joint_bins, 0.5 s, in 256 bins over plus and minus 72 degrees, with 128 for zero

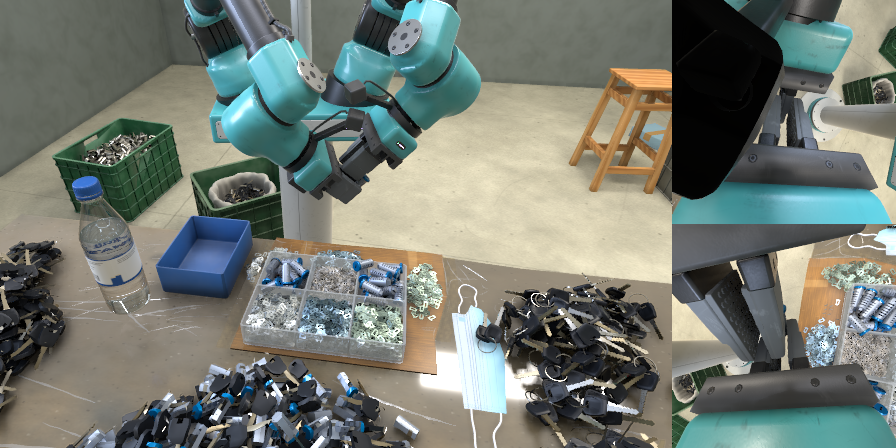R joints -18 53 90 40 43 -105, 596 76 122, -13 70 -70, 99 10 -9, 12. L joints -7 41 101 36 42 -103, 587 84 160, -1 -69 -73, -99 -9 10, 12. Camera 1210 16 500, -80 5 -59, 6 100 1

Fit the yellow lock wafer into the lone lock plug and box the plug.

128 128 128 128 128 128 1 127 128 128 128 128 130 32
